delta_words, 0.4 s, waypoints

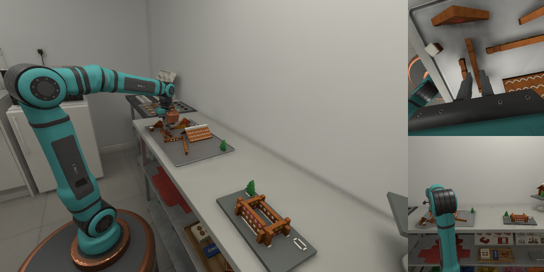R -199 427 1017, 0 100 0, 85 0 53, 18. Camera 473, 2 42 91, 100 -5 0

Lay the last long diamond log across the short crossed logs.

R right 1 down 19
